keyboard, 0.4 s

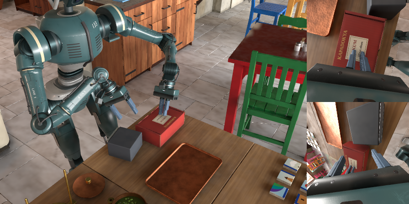R -114 790 1087, 51 85 -15, -81 53 26, 80. L 44 853 1182, -16 89 -42, -83 11 55, 13. Base. Camera 942, 0 56 83, 100 0 0

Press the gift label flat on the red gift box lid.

L> r2
